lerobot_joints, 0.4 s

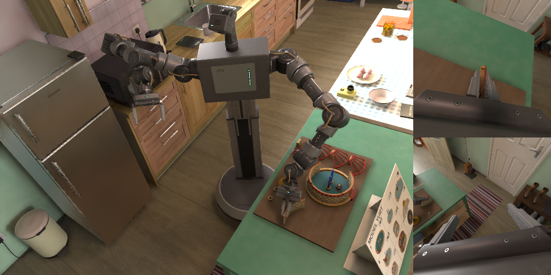R joints 5 118 23 144 -52 -4 -46, 445 -385 537, 76 14 -64, 35 -91 21, 110. L joints 74 34 -121 87 -5 -31 -73, 651 200 85, 67 -23 -71, -33 -94 0, 11. Torso joints 899. Base. Camera 1461 110 1437, -69 -17 -70, -9 98 -15
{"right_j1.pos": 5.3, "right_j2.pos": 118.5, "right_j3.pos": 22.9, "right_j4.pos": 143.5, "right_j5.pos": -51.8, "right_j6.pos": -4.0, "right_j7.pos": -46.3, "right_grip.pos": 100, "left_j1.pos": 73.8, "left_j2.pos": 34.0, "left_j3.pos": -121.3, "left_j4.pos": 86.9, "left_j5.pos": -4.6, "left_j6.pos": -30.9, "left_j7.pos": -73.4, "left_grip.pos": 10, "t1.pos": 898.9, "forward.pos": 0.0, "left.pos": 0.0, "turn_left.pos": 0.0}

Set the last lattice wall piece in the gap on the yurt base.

{"right_j1.pos": 5.4, "right_j2.pos": 118.5, "right_j3.pos": 22.9, "right_j4.pos": 143.6, "right_j5.pos": -51.8, "right_j6.pos": -4.0, "right_j7.pos": -46.2, "right_grip.pos": 100, "left_j1.pos": 76.0, "left_j2.pos": 36.1, "left_j3.pos": -120.9, "left_j4.pos": 90.6, "left_j5.pos": -6.5, "left_j6.pos": -31.4, "left_j7.pos": -73.4, "left_grip.pos": 0, "t1.pos": 899.0, "forward.pos": -0.1, "left.pos": 0.0, "turn_left.pos": 0.0}
